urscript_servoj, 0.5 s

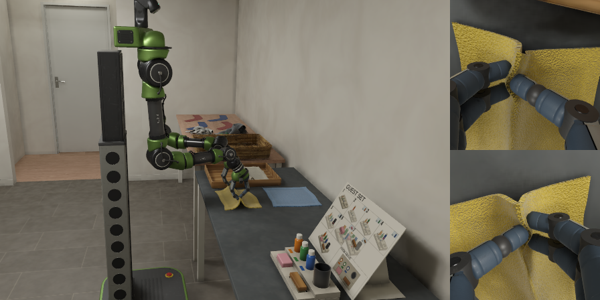R joints -14 -4 96 -16 -55 -155, 494 -140 862, -1 0 -100, -99 10 1, 0, tips 0 -6 142, 12 10 145, -12 9 145. L joints -26 1 91 -23 -58 -143, 499 58 864, 0 1 -100, 100 7 0, 0, tips 0 -5 141, 12 -20 145, -12 -20 145. Torso joints 748. Base. Camera 13 -1903 1632, 21 94 -28, 98 -21 3
servoj([-0.2503, -0.0715, 1.6721, -0.2718, -0.9558, -2.7036]) # right
rq_move(255) # right
set_thumb([0.000, -0.006, 0.142]) # right
set_index([0.012, 0.010, 0.145]) # right
set_middle([-0.012, 0.009, 0.145]) # right
servoj([-0.4555, 0.0096, 1.5890, -0.4015, -1.0060, -2.5017]) # left
rq_move(255) # left
set_thumb([0.000, -0.005, 0.141]) # left
set_index([0.012, -0.020, 0.145]) # left
set_middle([-0.012, -0.020, 0.145]) # left
set_torso([0.748])
set_base([0.000, 0.000, 0.0000])

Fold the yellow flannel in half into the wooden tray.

servoj([-0.2505, -0.0675, 1.8537, -0.2451, -1.1362, -2.7583]) # right
set_thumb([0.000, 0.007, 0.135]) # right
set_index([0.012, -0.003, 0.140]) # right
set_middle([-0.012, -0.003, 0.140]) # right
servoj([-0.4553, 0.0100, 1.7755, -0.3646, -1.1802, -2.5818]) # left
set_thumb([0.000, -0.017, 0.133]) # left
set_index([0.012, -0.008, 0.142]) # left
set_middle([-0.012, -0.006, 0.141]) # left
set_base([0.000, 0.000, -0.0002])
